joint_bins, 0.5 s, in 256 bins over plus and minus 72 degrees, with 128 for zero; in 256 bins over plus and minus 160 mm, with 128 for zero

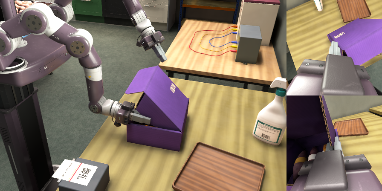R joints -19 62 49 66 19 -80 1, 588 -77 994, 99 2 -13, 1 -100 -4, 7. L joints 10 32 14 107 -67 -27 25, 577 190 1150, 64 -31 -70, -55 -82 -15, 0. Torso joints 886. Base. Camera 833 -945 1659, -25 82 -52, 95 30 2

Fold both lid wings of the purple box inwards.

128 128 128 128 128 128 128 18 109 161 93 101 15 126 242 0 128 128 128 128
